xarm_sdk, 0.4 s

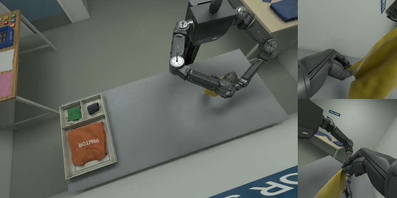R 470 -19 375, -42 26 -87, -23 90 38, 0, tips 10 35 106, 19 42 105, 3 44 107, -11 38 102, -23 40 92. L 514 28 154, -24 -95 -21, -95 27 -14, 5, tips 13 -30 104, 18 -48 105, 3 -49 105, -11 -44 103, -24 -45 92. Base. Camera 805 -571 1187, -36 2 -93, 23 97 -7
right.set_servo_cartesian([470.3, -18.5, 375.0, 156.5, -18.6, -158.0])
right.set_gripper_position(0)
right.move_thumb(10.3, 35.0, 105.5)
right.move_index(19.3, 41.9, 105.5)
right.move_middle(2.9, 43.5, 107.3)
right.move_ring(-10.7, 37.7, 102.3)
right.move_little(-22.8, 39.6, 92.1)
left.set_servo_cartesian([514.2, 27.7, 153.7, -146.4, -75.6, -138.4])
left.set_gripper_position(57)
left.move_thumb(13.1, -30.0, 104.3)
left.move_index(17.8, -47.6, 105.1)
left.move_middle(3.4, -48.5, 105.0)
left.move_ring(-10.6, -43.5, 102.7)
left.move_little(-23.6, -45.4, 92.3)
base.move(0.0, 0.0, 0.0)

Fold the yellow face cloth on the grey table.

right.set_servo_cartesian([470.5, -18.4, 375.0, 156.5, -18.6, -158.0])
right.move_thumb(14.0, 52.7, 100.0)
right.move_index(17.2, 33.5, 102.2)
right.move_middle(3.7, 36.5, 103.9)
left.set_gripper_position(4)
left.move_thumb(12.1, -36.6, 104.4)
left.move_index(17.9, -40.1, 104.4)
left.move_middle(3.4, -41.1, 105.1)
left.move_ring(-10.5, -38.2, 102.6)
left.move_little(-23.5, -40.1, 92.2)
base.move(0.1, 0.0, 0.0)
